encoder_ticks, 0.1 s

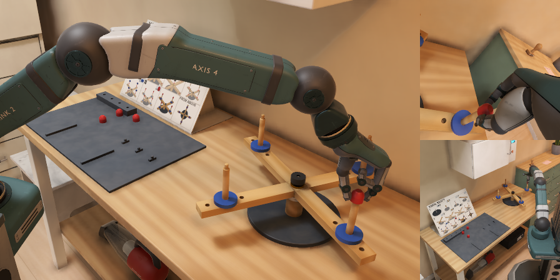R joints 89 47 56 40 0, 92 -740 189, 0 0 -100, 2 -100 0, 9, tips 15 31 125, 16 64 125, 6 45 64. Torso joints 474. Base. Camera -559 -531 655, 87 9 -49, 11 -99 1
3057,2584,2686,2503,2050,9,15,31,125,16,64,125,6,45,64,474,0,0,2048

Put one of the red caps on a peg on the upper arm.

3057,2583,2686,2503,2050,12,15,28,125,16,66,125,6,45,64,474,0,0,2048
